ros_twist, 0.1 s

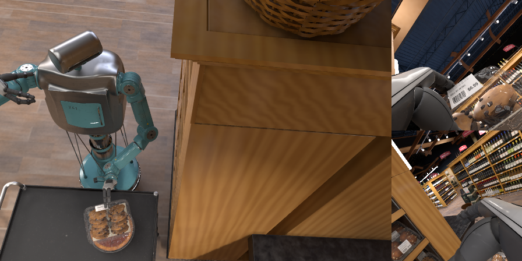R 316 -65 1680, -28 92 -26, 95 30 3, 96, tips 15 -12 123, 21 106 124, 4 106 125. L 546 171 1063, 95 14 -27, -26 -7 -96, 93, tips 15 9 123, 21 -100 126, 4 -97 126. Camera 1067 447 2677, -52 8 -85, -2 99 10

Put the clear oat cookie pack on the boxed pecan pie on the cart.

right_twist: {linear: {x: 0.000, y: 0.000, z: 0.000}, angular: {x: 0.00, y: 0.00, z: 0.00}}
right_gripper: {position: 0.096}
right_thumb: {thumb_x: 0.000, thumb_y: 0.000, thumb_z: 0.000}
right_index: {index_x: 0.000, index_y: 0.000, index_z: 0.000}
right_middle: {middle_x: 0.000, middle_y: 0.000, middle_z: 0.000}
left_twist: {linear: {x: 0.000, y: 0.000, z: 0.000}, angular: {x: 0.00, y: 0.00, z: 0.00}}
left_gripper: {position: 0.078}
left_thumb: {thumb_x: 0.000, thumb_y: 0.000, thumb_z: 0.000}
left_index: {index_x: 0.000, index_y: 0.000, index_z: 0.000}
left_middle: {middle_x: 0.000, middle_y: 0.000, middle_z: 0.000}
